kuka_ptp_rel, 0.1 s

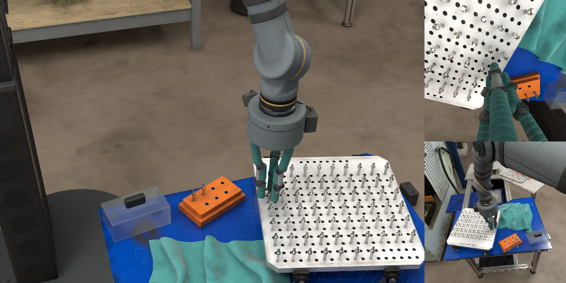R joints 53 3 78 76 -8 30 -28, 391 -472 86, 0 1 -100, -59 -81 0, 15. Torso joints 855. Base. Camera 33 -1279 900, 23 75 -62, 96 -28 1

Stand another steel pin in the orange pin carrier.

PTP_REL {A1 0.01, A2 0.00, A3 0.23, A4 -0.22, A5 -0.01, A6 0.00, A7 -0.01}
